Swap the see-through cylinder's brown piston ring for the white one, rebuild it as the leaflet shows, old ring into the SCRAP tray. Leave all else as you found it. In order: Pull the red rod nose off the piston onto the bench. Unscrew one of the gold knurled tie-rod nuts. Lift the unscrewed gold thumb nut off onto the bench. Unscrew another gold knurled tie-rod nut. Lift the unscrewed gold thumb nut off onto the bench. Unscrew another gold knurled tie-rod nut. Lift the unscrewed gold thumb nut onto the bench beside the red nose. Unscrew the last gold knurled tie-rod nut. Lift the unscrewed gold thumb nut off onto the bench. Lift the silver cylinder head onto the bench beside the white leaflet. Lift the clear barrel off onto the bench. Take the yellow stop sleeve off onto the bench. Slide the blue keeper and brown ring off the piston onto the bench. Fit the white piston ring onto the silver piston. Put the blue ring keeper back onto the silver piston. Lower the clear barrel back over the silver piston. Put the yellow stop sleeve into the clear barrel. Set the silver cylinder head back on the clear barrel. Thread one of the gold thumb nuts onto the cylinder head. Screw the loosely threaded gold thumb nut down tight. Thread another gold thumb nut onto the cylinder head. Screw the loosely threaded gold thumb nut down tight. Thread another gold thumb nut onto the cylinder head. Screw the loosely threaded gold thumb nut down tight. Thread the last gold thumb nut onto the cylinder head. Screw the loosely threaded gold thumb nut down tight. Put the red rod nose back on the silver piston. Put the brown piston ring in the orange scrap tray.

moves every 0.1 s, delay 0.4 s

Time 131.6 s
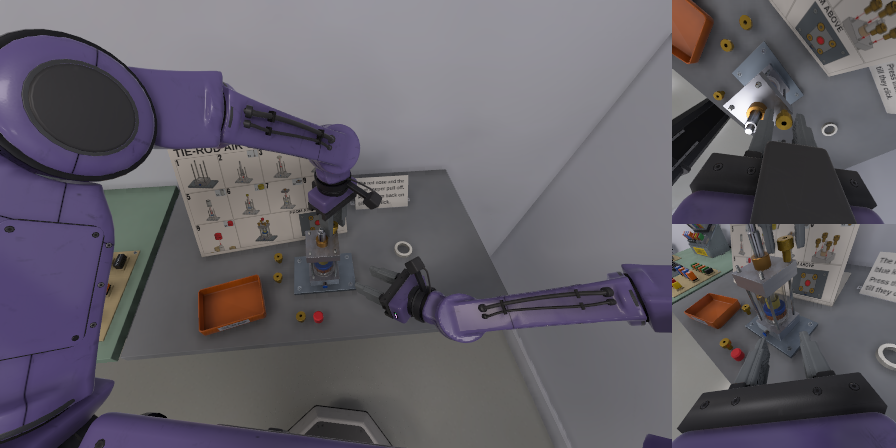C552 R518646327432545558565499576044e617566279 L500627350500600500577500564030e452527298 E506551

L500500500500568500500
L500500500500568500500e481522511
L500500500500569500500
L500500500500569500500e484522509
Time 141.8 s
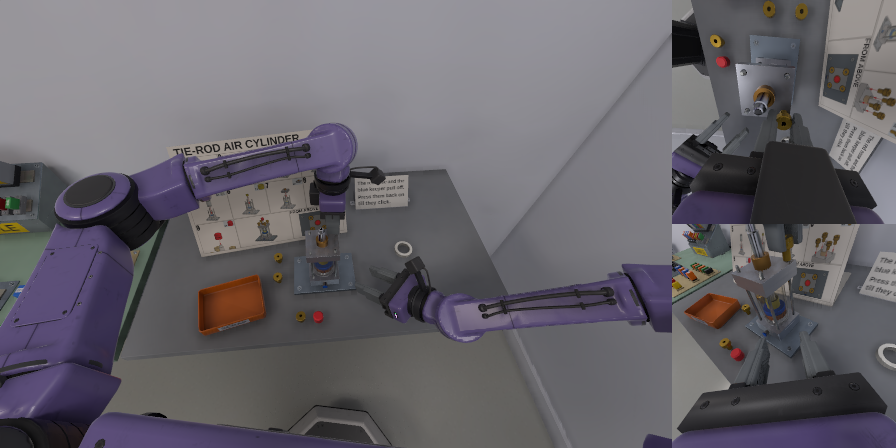C552 R518646327432545558565499576044e617566278 L500627350500600500499500600022e425572314 E506551

L500500499500431500500
L500500499500431500500
L500500499500431500500e504480497
L500500499500432500500
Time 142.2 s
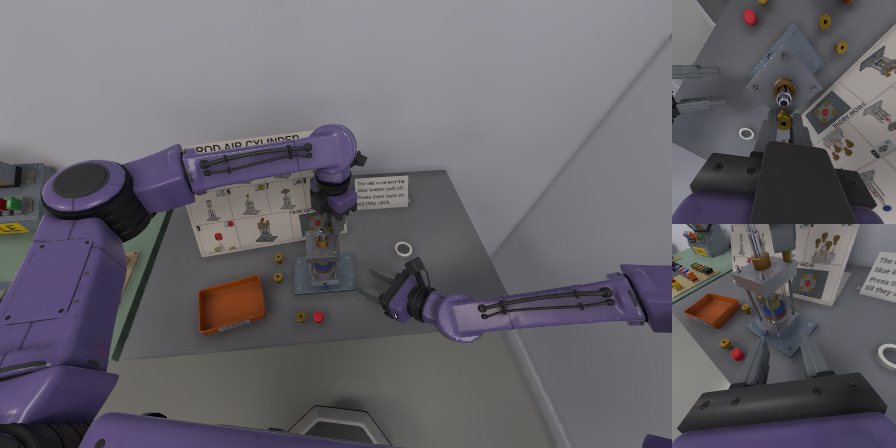C552 R518646327432545558565499576044e617566279 L500628350500600500427500569022e425566313 E506551

L500500499500432500500e507481497
L500500499500432500500
L500500499500431500500e508481496
L500500499500431500500
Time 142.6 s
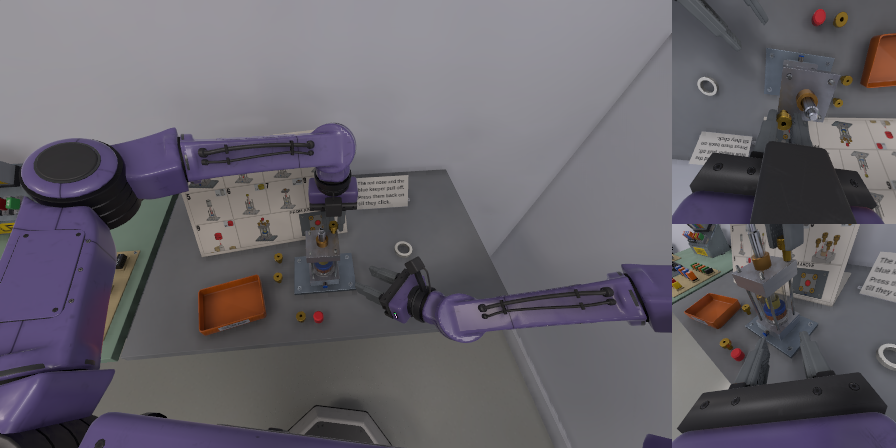C552 R518646327432545558565499576044e617566278 L500627350500600500401500486022e427558313 E506551

L501500499500431500500
L501500499500432500500e513478493
L501500499500432500500
L501500499500432500500e514480492
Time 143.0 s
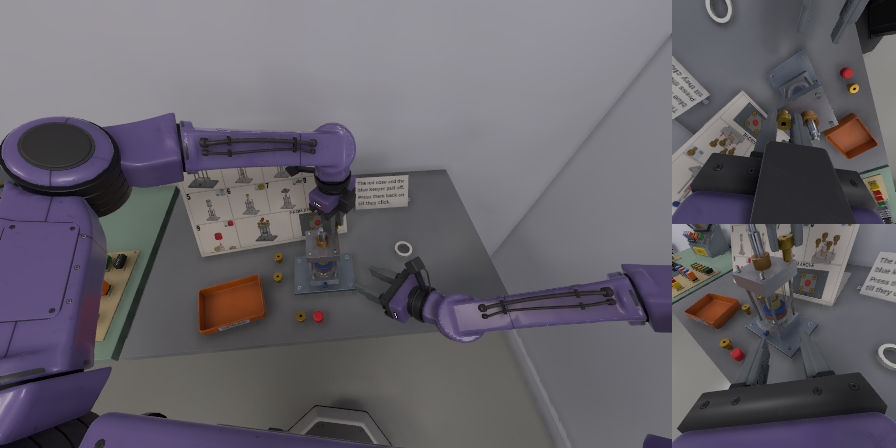C552 R518646327432545558565499576044e617566278 L500627350500600500449500414022e429550311 E506551

L500500499500431500500
L500500499500431500500e517481490
L500500499500432500500
L500500499500432500500
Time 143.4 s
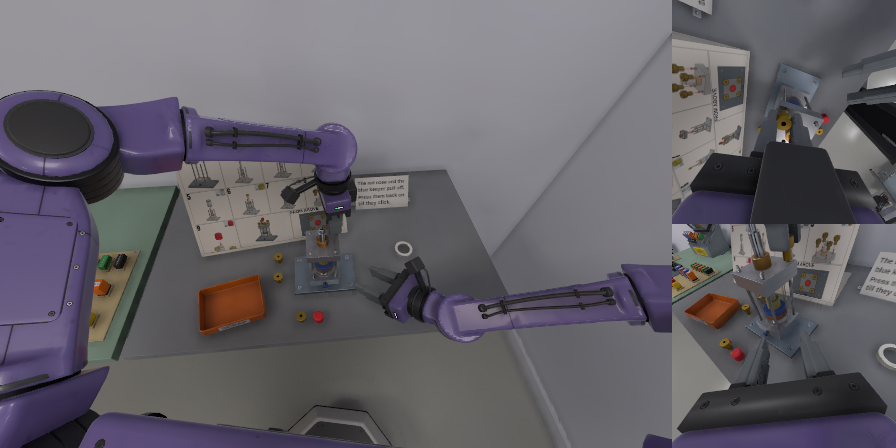C552 R518646327432545558565499576044e617566279 L500627350500600500536500407022e434542309 E506551

L500500499500432500500e523482488
L500500499500431500500
L500500499500431500500e524486488
L500500499500432500500
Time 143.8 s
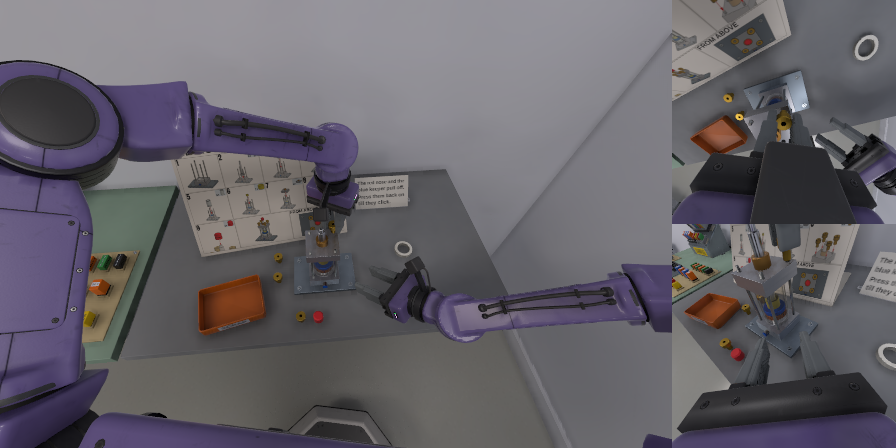C552 R518646327432545558565499576044e617566278 L500627350500600500595500470022e440534305 E506551

L500500499500432500500
L500500499500432500500e527492486
L500500499500445501500
L500500499500469501500
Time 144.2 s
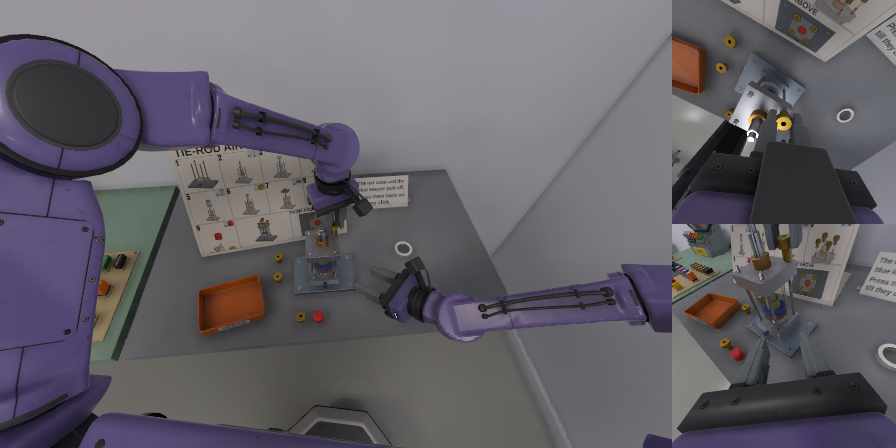C552 R518646327432545558565499576044e617566278 L500627350500600500583500556022e449528300 E506551

hold
hold
hold
L500500499500500500510
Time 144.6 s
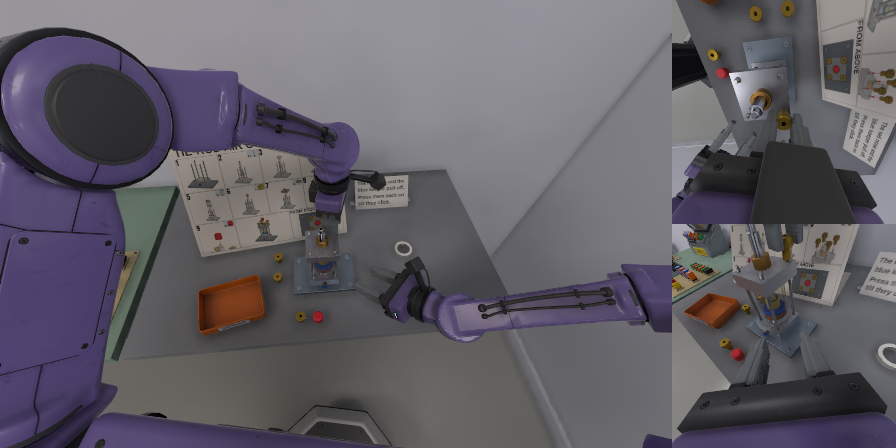C552 R518646327432545558565499576044e616566278 L500627350500600500513500599022e458525294 E506551

L500500499500500500508
hold
hold
L500500501500514500500
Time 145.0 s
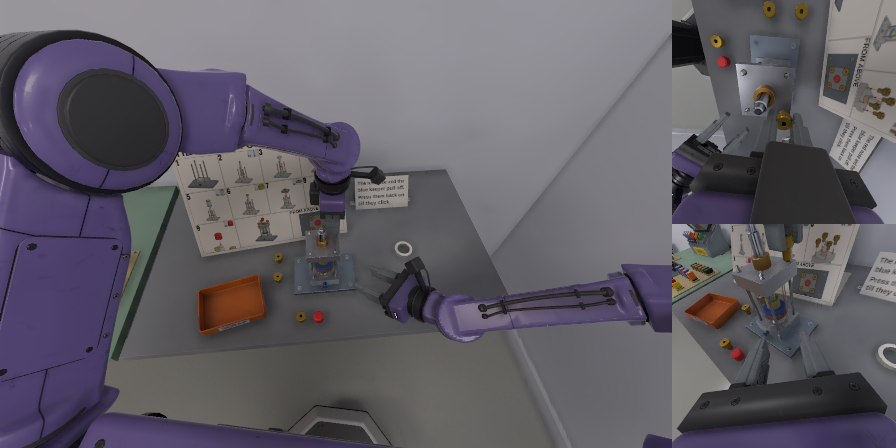C552 R518646327432545558565499576044e617566278 L500627350500600500503500600022e460524294 E506551

L500500500500537500500
L500500500500556500500e476507513
L499500500500565500500
L499500500500567500500
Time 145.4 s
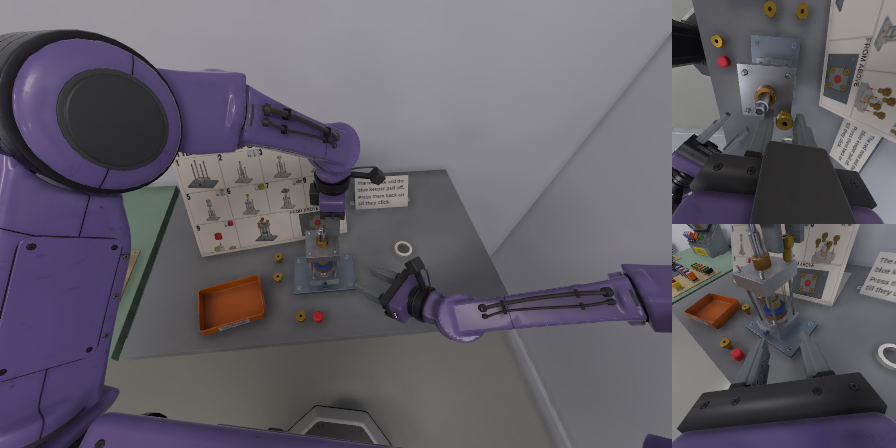C552 R518646327432545558565499576044e617566279 L500627350500600500503500600030e460524294 E506551

L500500500500567500500e475514515
L500500500500566500500
L500500500500566500500
L500500500500567500500e478518513
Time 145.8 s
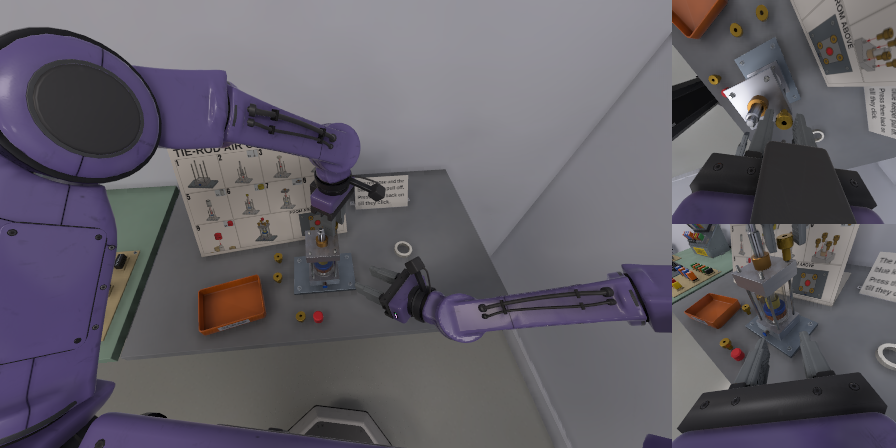C552 R518646327432545558565499576044e617566279 L500627350500600500560500580030e453526298 E506551

L500500500500567500500
L500500500500567500500e480521512
L500500500500566500500
L500500500500566500500e484521509
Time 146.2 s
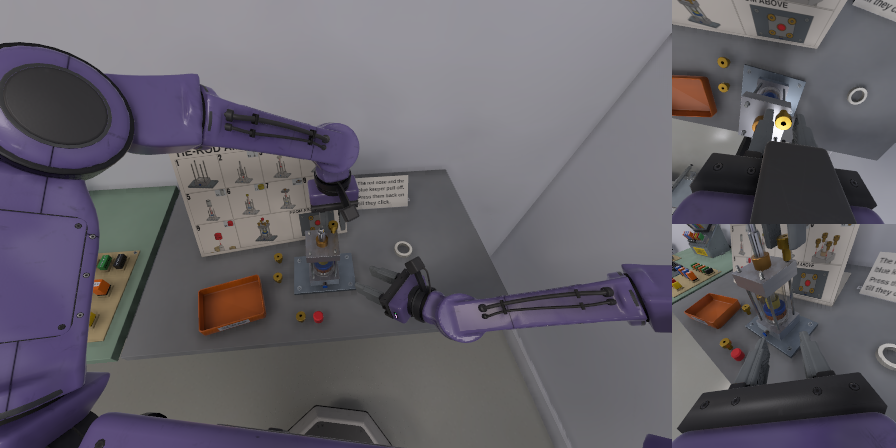C552 R518646327432545558565499576044e617566279 L500627350500600500600500506030e443532303 E506551

L500500500500567500500
L500500500500567500500e486523508
L500500500500567500500
L500500500500566500500e489521506
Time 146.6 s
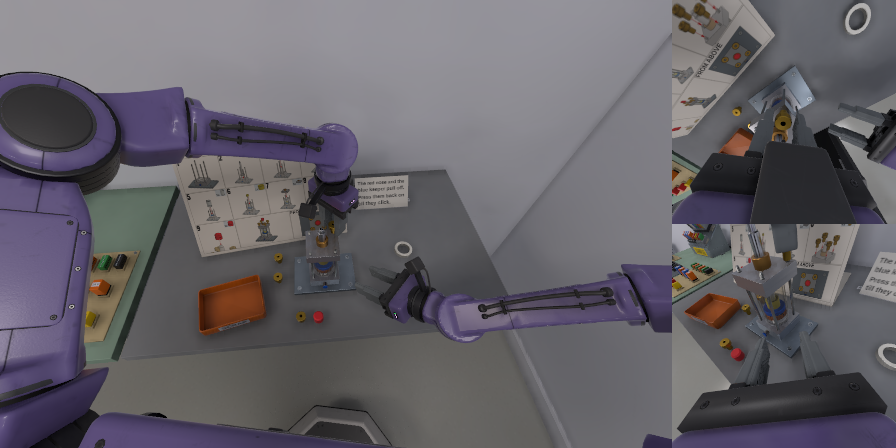C552 R518646327432545558565499576044e617566278 L500627350500600500568500427030e436539307 E506551

L500500500501567500500
L500500500501567500500e491522505
L500500499500567500500
L499501500500566500500e493521504
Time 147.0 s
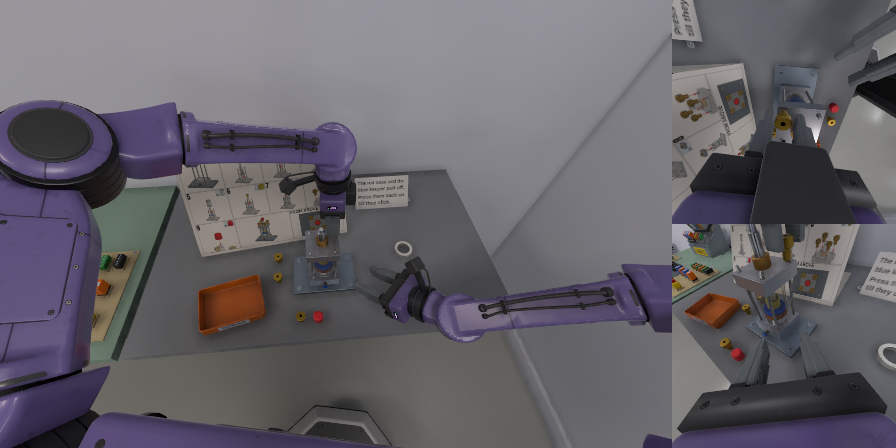C552 R518646327432545558565499576044e617566279 L500627350500600500487500401030e431547310 E506551

L500500500500567500500
L500500500500567500500e495521503
L500500500500567500500
L500501500500567500500e496522502
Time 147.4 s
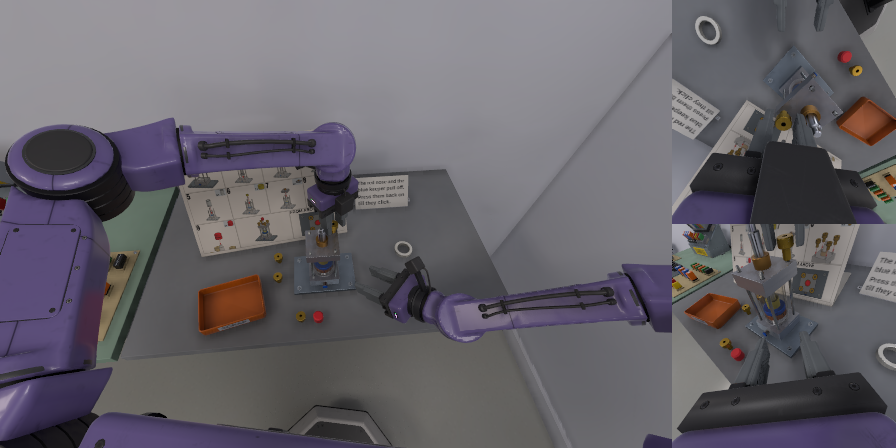C552 R518646327432545558565499576044e617566279 L500627350500600500415500447030e427555312 E506551

L500500500500567500500
L500500500500567500500e498519501
L500500500500566500500
L500500499500559500500e499519501
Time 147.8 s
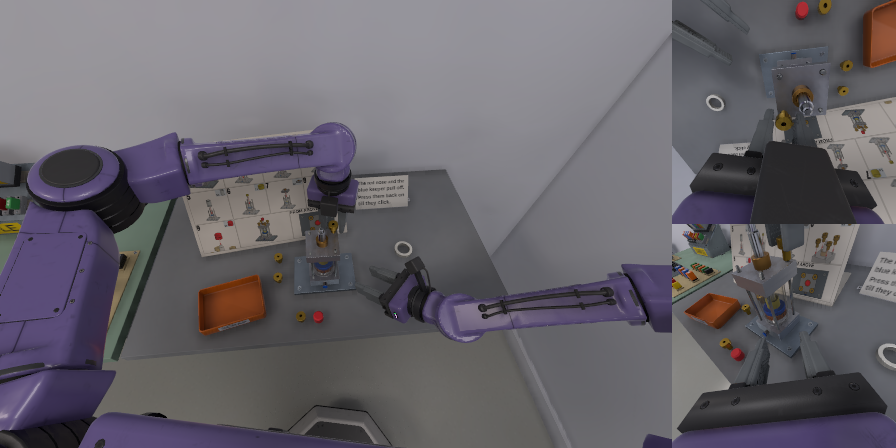C552 R518646327432545558565499576044e617566279 L500627350500600500405500531030e425562313 E506551

L500500500500547500500
L500500499500537500500e500515500
L501500499500532500500e504540498
L501500499500528500500e512565494
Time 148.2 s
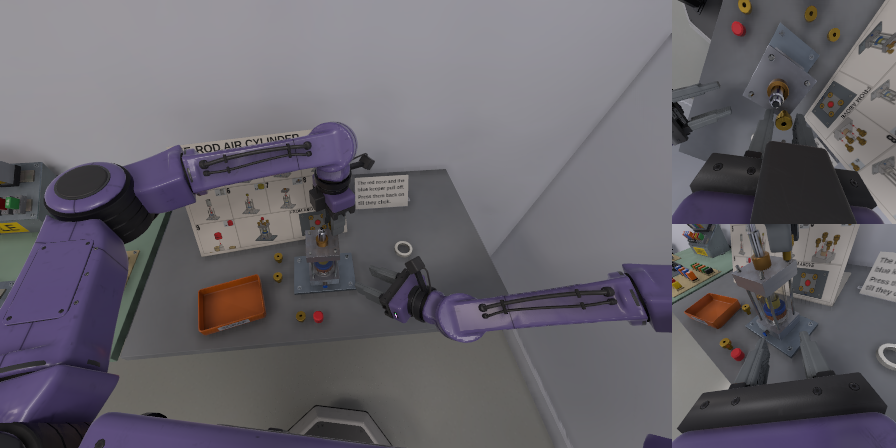C552 R518646327432545558565499576044e617566278 L500626350500600500463500593030e425569314 E506551

L499501501500517500500e512555493
L499502501500507500470
hold
L500500499
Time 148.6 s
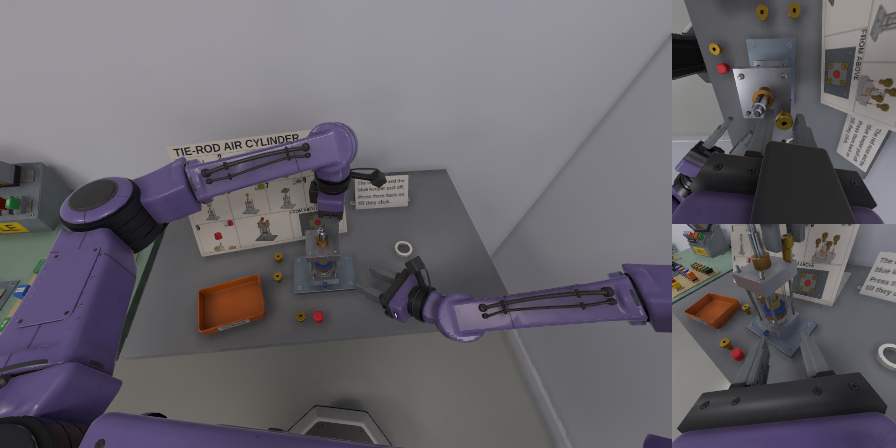C552 R518646327432545558565499576044e617566278 L501626350500600500517500598030e425577314 E506551

hold
L500500499500494500500
L500500499500473500500e499493502
L500500499500452500500
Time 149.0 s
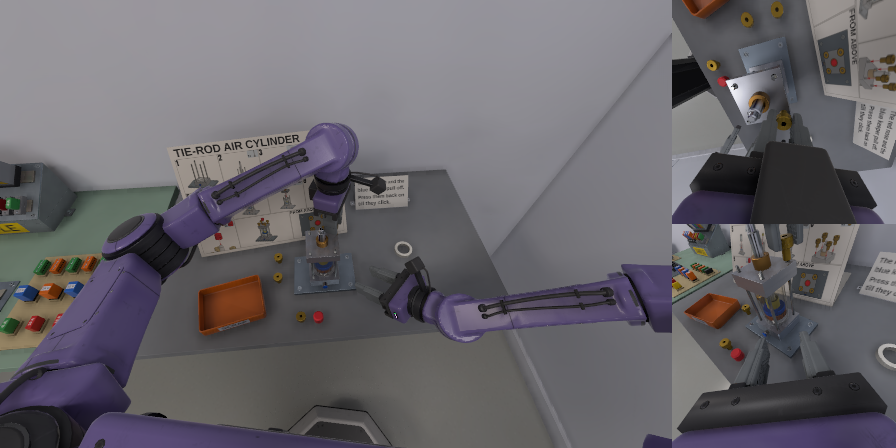C552 R518646327432545558565499576044e617566278 L500627350500600500532500595022e428591312 E506551

L500500499500438500500e496484503
L500500499500435500500
L500500499500434500500e495483502
L500500499500434500500
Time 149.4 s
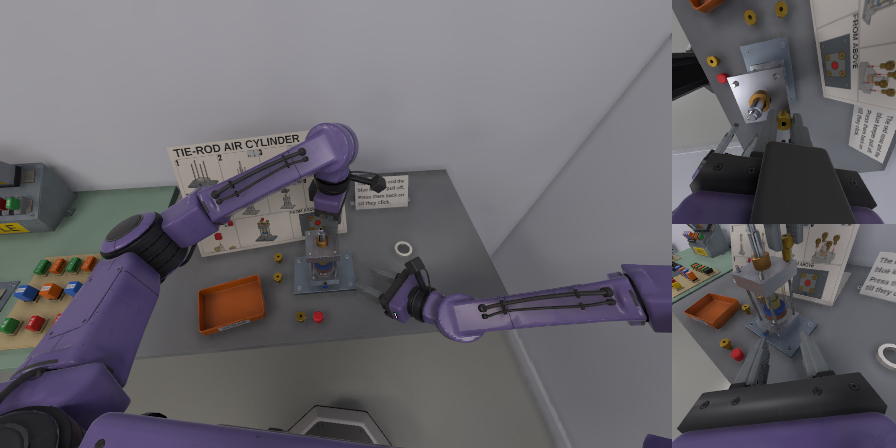C552 R518646327432545558565499576044e617566278 L500627350500600500521500598022e428591312 E506551

L500500499500434500500e498483502
L500500499500434500500
L500500499500434500500e498483501
L500500499500434500500
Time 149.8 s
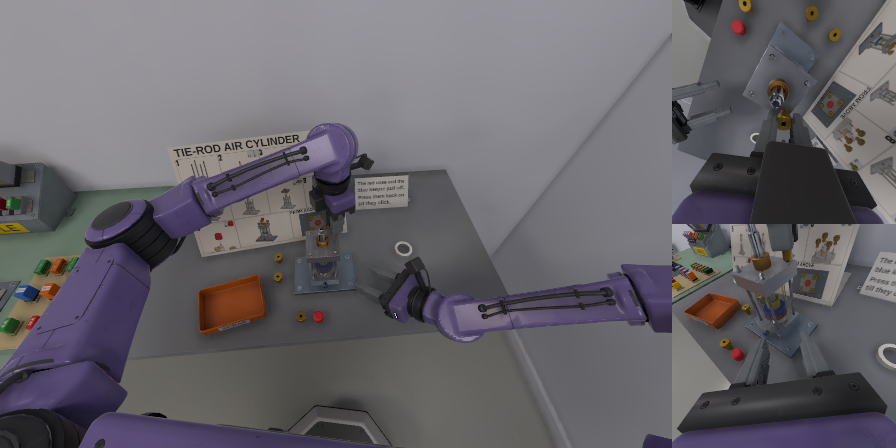C552 R518646327432545558565499576044e617566278 L500627350500600500443500582022e426584313 E506551

L500500499499435500500e501484501
L500500499500435500500
L500500499500435500500e501483500
L500500499500434500500
